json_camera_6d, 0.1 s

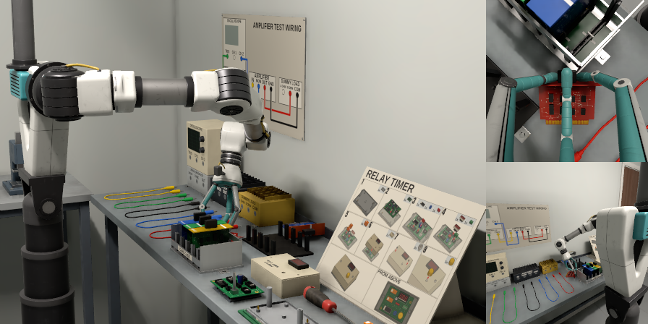R -66 207 2221, -14 97 -20, -64 6 76, 39, tips 0 -23 200, 20 12 200, 27 -16 165. Base. Camera 676, 0 -98 -21
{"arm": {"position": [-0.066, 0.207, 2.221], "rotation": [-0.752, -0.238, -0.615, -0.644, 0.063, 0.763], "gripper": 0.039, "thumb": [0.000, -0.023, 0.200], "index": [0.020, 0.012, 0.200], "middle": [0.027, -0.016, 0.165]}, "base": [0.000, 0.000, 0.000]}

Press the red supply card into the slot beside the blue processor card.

{"arm": {"position": [-0.065, 0.201, 2.222], "rotation": [-0.759, -0.190, -0.623, -0.639, 0.035, 0.768], "gripper": 0.025, "thumb": [0.000, -0.021, 0.199], "index": [0.017, 0.010, 0.199], "middle": [0.027, -0.016, 0.165]}, "base": [0.000, 0.000, 0.000]}
